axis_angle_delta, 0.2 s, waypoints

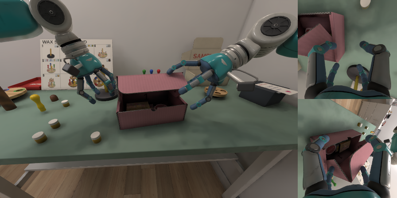R 432 -119 980, 4 79 -61, 47 52 71, 111, tips 0 -62 123, 62 0 123, 0 62 123, -62 0 123. L 488 135 948, 6 -31 -95, -80 55 -23, 74, tips 0 47 123, 42 0 123, 0 -41 124, -46 0 123. Base. Head -3 30. Camera 166 -5 1103, 86 -5 -50, -5 -100 0

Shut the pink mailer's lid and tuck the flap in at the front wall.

right position: 0.1 0.0 -0.1; rotation: -0.38 0.88 -0.28 0.3; gripper: 9.6; index: 0.0 0.0 0.0; middle: 0.0 -0.5 0.1; ring: 0.2 0.0 0.0
left position: 1.8 0.5 2.7; rotation: 0.97 -0.22 0.09 5.6; gripper: 7.8; thumb: 0.0 0.0 0.0; index: 0.4 0.0 0.0; middle: 0.0 -0.5 0.0; ring: -0.1 0.0 0.0
base: 0.0 0.0 0.0
